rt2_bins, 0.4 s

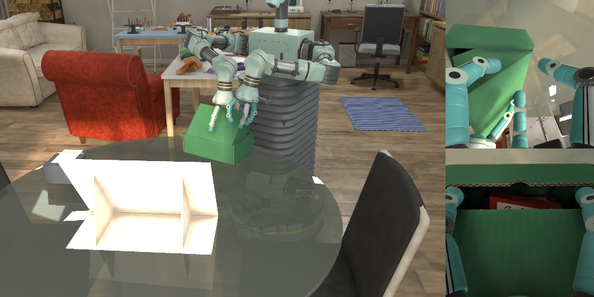R 555 15 108, 17 1 -99, 46 88 9, 142, tips 0 -82 146, 71 41 147, -72 41 147. L 614 142 168, 23 -17 -96, 76 65 6, 55, tips 0 35 146, 30 -18 146, -31 -18 146. Base. Camera 1921 981 762, -74 -53 -41, -57 82 -2

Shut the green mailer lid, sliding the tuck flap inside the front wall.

0 134 129 127 127 131 132 0 128 128 128 128 128 128 129 128 128 96 129 121 119 133 147 156 128 128 128 128 128 128 128 128 128 128 128 128
